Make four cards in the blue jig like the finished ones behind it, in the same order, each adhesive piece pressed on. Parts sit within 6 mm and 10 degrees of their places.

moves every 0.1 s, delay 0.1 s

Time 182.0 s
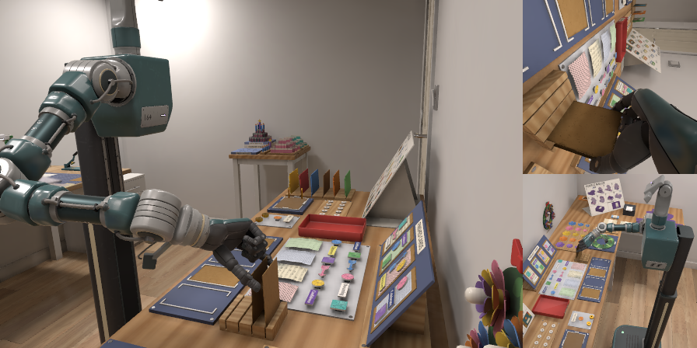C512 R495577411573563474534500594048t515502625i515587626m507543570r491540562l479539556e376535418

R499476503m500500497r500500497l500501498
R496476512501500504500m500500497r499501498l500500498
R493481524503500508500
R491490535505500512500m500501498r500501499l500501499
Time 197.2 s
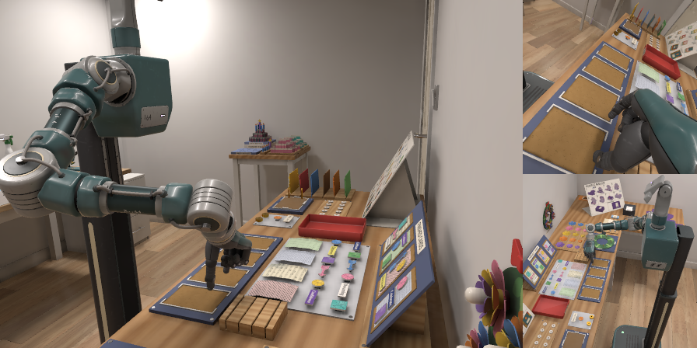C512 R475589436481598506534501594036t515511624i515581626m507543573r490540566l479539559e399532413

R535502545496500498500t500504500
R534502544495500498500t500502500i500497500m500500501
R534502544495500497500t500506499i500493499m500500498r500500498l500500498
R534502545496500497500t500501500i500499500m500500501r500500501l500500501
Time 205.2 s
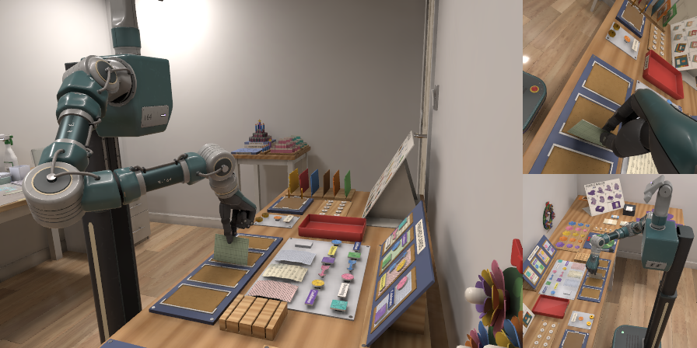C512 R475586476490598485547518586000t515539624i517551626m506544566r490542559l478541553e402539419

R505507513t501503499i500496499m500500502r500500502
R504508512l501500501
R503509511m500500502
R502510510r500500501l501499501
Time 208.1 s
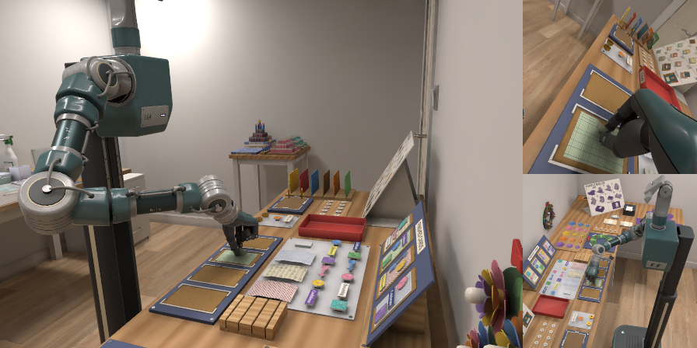C512 R478598483503600508545491589000t516537624i517550625m506544570r490541562l478540556e396543422

Rt500497500i499505500
Rt500493500i498511500m500500501r500500501l500500501
Rt499490501i497520501m500500502r500500502l500500502
Rt499488501i498512499m500500503r500499503
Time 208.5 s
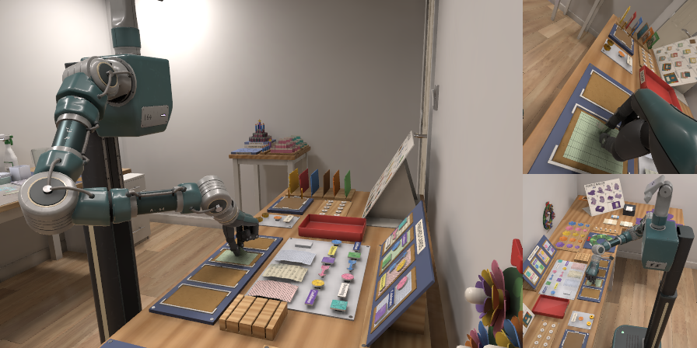C512 R478598483503600508545491589003t516535623i515564626m506544572r490541564l478540557e396543422

Rt499488502i500503499r500500502
Rt499488502m500500502r500500501l500500501
R498503500t499492502i500499500r500499501l501499502
R498501500i500503500r500499501l501499501
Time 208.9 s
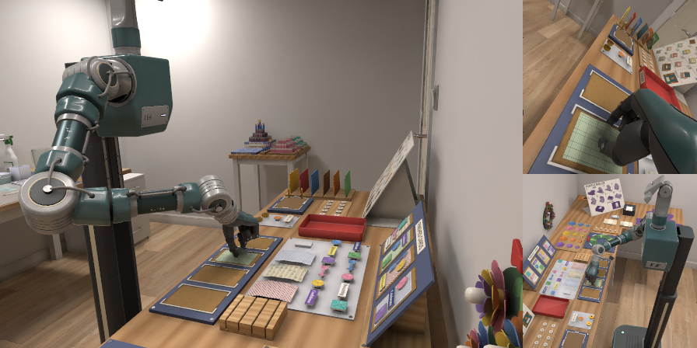C512 R478598483503600508545491589010t515529624i515564625m506544574r490541565l478540559e396543422

R499497501t500490501i499509500
R500488501t501488500i500512500
R504478501499500501500i500510500
R520481500496498502500
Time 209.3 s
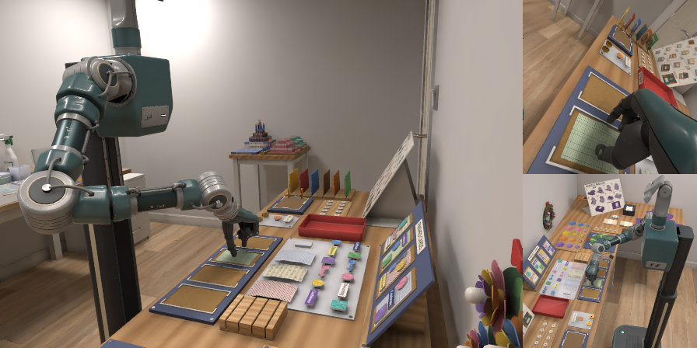C512 R479593483502600507545492589027t515518624i515575625m506544574r490540566l479539559e397542421

R539492499493496503500t500498500
R549500498491496504500
R550502497491496504500
R549503497491496504500
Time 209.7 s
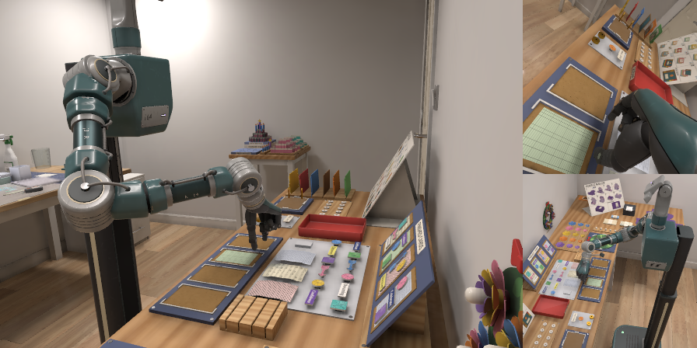C512 R498592482497600496539505592030t515515624i515577625m506544574r490540566l479539559e418544427

R548503497491496504500
R540503499492496503500
R529502499494497502500
R515501499
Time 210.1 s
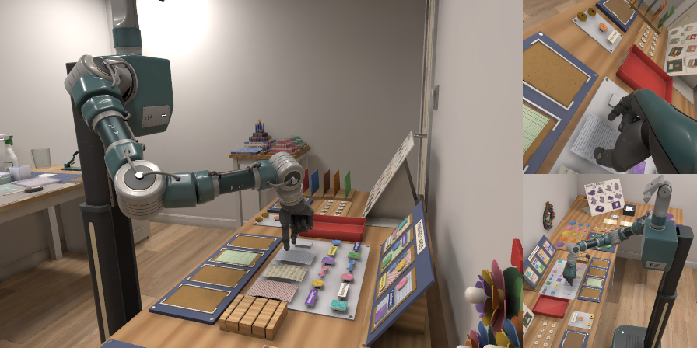C512 R515593481493598484534518593030t515515624i515577625m506544574r490540566l479539559e438541436

hold
R499499501
hold
R500500502
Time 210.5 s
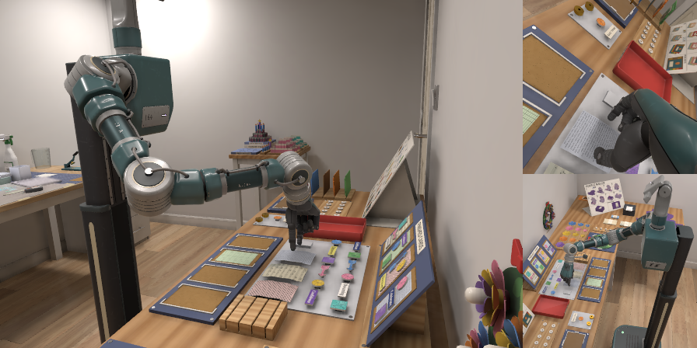C512 R516593480493598483534518592030t515515624i515577625m506544574r490540566l479539559e439541436

R500505502
R500511502
R499512501
R499509500
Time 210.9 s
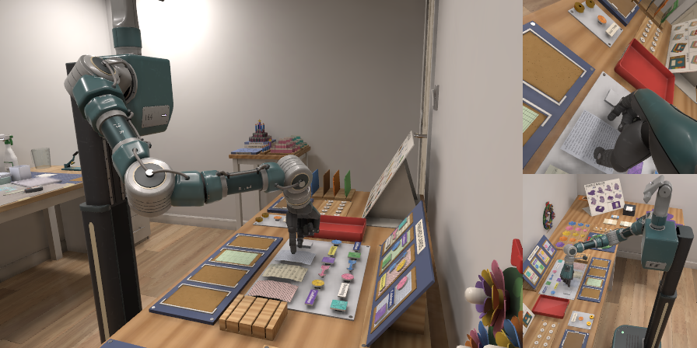C512 R517597480493598483534518592030t515515624i515577625m506544574r490540566l479539559e439542437

R498505499
R498501498
R498498498
R499496499
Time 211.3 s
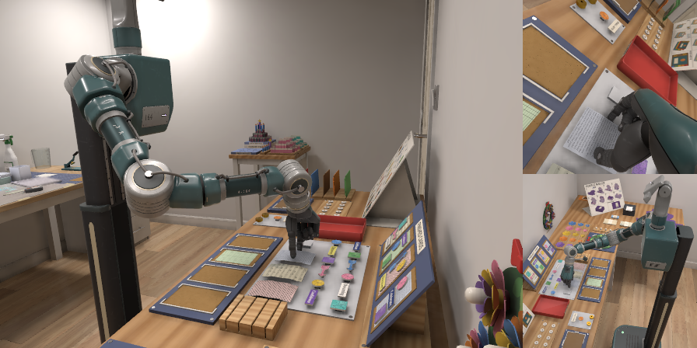C512 R516598480493598484534518593030t515515624i515578625m506544574r490540566l479539559e438542437

R499495500
R499494500
R498494499
R498495498t500503500i499500500
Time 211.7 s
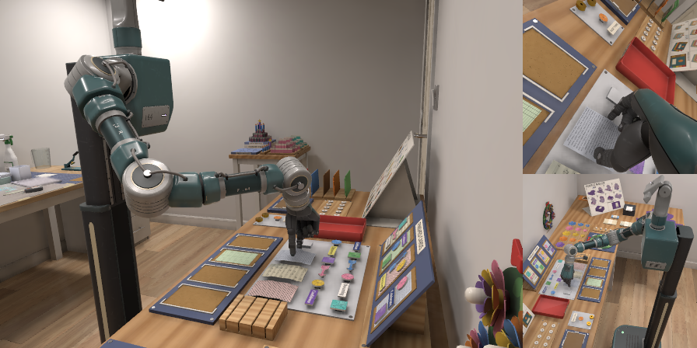C512 R516596479493598484534518593031t515515624i515578625m506544574r490540566l479539559e438541436

R498497498t500504500i500497500
R499499499t500506500i500494500m500500497r500500498l500500498
Rt499501500i500499500m500499500r500500501l500500501
R499501501t500504500i500495500m500500501r500500501l500500501
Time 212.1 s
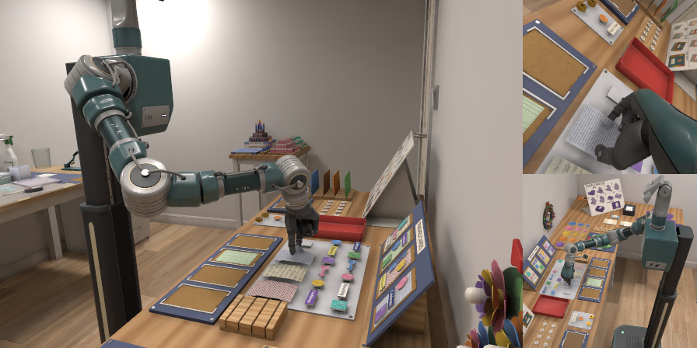C512 R516595478493598484534518592024t515520624i515574625m506544572r490540565l479539558e437541436

R499501502i500495500
Rt500506500i500494500
R500501503t500504500i500495500
R501501504t500504500i500495500
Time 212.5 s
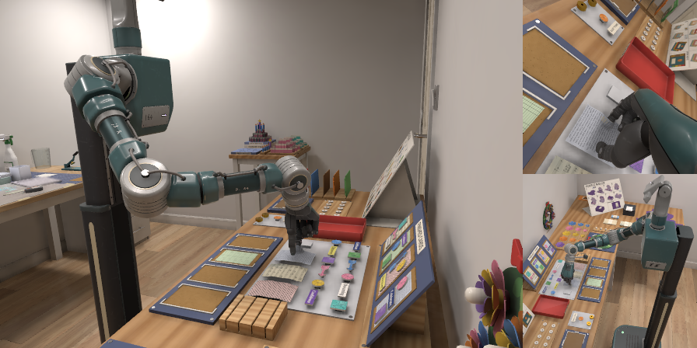C512 R516596478493598484534518592015t515526624i515568625m506544574r490540566l479539560e437541436

R501500505t500504500i500495500
R501500505t500504500i500495500
R501500504t499504500i500495500
R501500503t499504500i500495500
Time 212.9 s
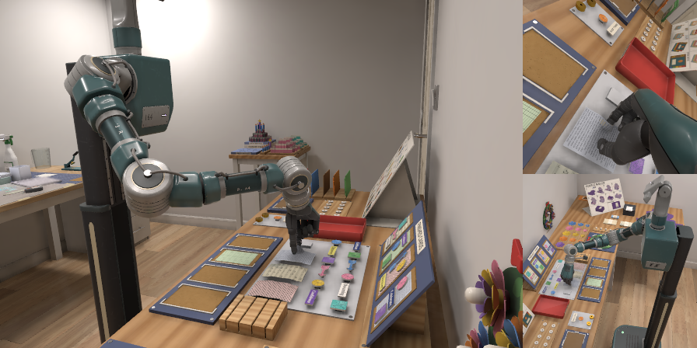C512 R516596480493598484533518593008t515530624i515563626m506544574r490540566l479539560e438541437

R500500503t500504500i501495500
R500500503t501504500i501495500
Rt500504500i500495500
Rt500504500i500495500
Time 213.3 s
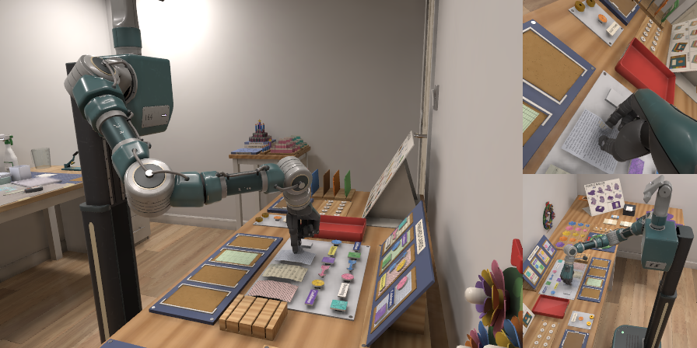C512 R517596480493598483534518592000t515535624i516556626m506544574r490540566l479539560e439541437

Rt500504500i501494500
Rt500505500
Rt500505500
Rt500501500
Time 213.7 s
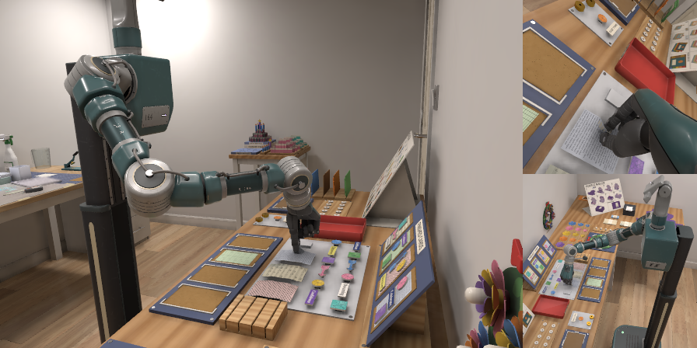C512 R517596480493598484534518592000t515539625i517553626m506544574r490540566l479539560e439541437

Rt500504498i501493498m500500499r500500499l500500499
R499499501t500505498i501491497m500500497r500500497l501500497
R499498501t500507498i501491497
R499496501t501507498m500500497r500500497l501500497
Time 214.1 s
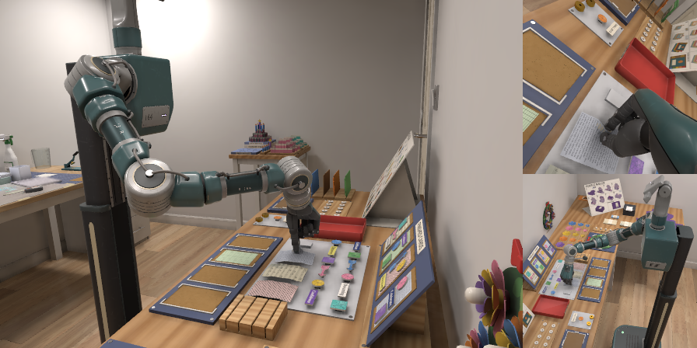C512 R516596480493598483534518593000t515539624i517551625m506544572r490540564l479539557e438541437

R499495500i501493498m500500497r500500497
R499492499m500500497r500500497l500500498
R498489497
R497485495i501494498m500500497r500501498l500501498
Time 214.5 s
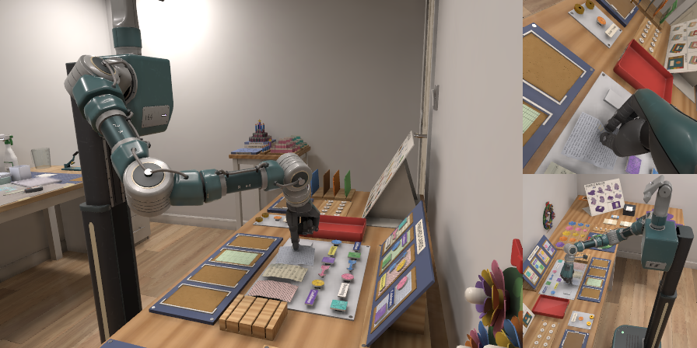C512 R516592479493598483534518592000t515539625i517550625m506544568r490540560l479539555e438540436

R495482493
R493478489
R489477485i501495498r499501499l500501499
R479484480500501500500
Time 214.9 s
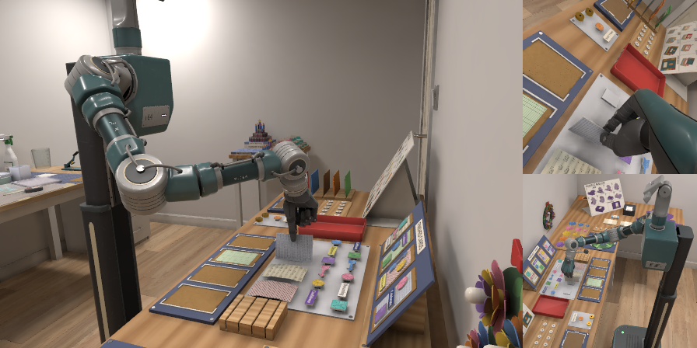C512 R514584474493598483534518592000t515539625i517550625m506544566r490541559l479540553e436538431

R469494475500502501500
R464499473500503501500
R464500473500503500500
R464501473500503500500
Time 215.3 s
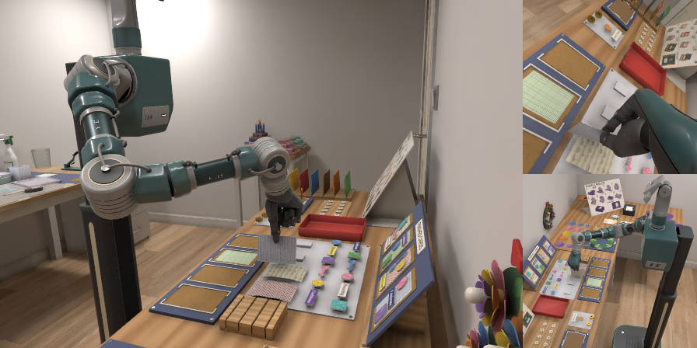C512 R500583462493598484537518591000t515538625i517549625m506544566r490541559l478541553e421536421

R464501473
R464500473500502501500
R464500473499503501500
R464501473499503500500
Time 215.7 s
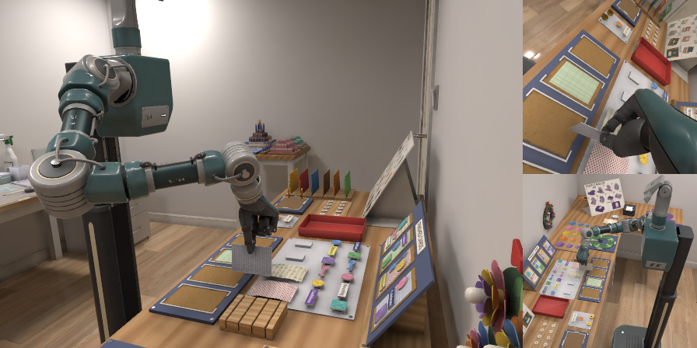C512 R485583449491598484541518590000t515538625i517549625m506544566r490541559l478541553e404530412

R464501473500503500500
R464500473
R464500473500502500500
R464500473500503500500t502509497i500497499r500501499
